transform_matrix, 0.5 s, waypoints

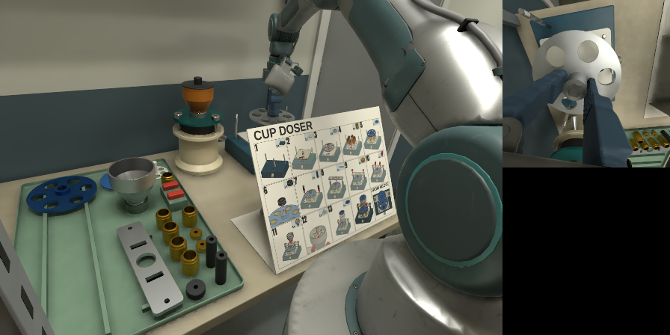R 704 -293 172, 0 -1 -100, -91 42 0, 33. Base. Camera 1 275 483, 70 -50 -50, -54 -84 8
matrix: -0.424 -0.906 -0.004 0.704 -0.905 0.424 -0.008 -0.293 0.009 0.000 -1.000 0.172; gripper: 0.033
base: 0.000 0.000 0.000

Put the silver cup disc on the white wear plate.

matrix: -0.429 -0.903 0.003 0.704 -0.903 0.429 -0.006 -0.292 0.005 -0.005 -1.000 0.146; gripper: 0.000
